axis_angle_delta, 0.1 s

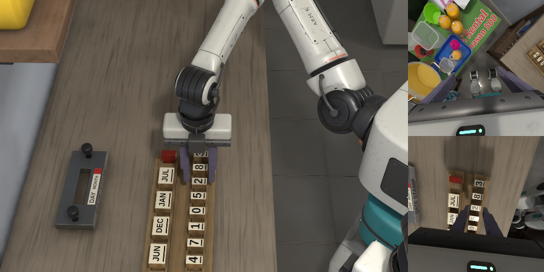R 269 -433 69, 0 0 -100, -64 76 0, 41. L 437 60 288, 0 0 -100, 0 -100 0, 128. Base. Camera 825 111 1072, -48 -46 -75, -67 74 -2

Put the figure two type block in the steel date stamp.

right position: 0.1 -0.1 -1.8; rotation: -0.33 -0.92 0.22 0.1
left position: 0.0 0.0 0.0
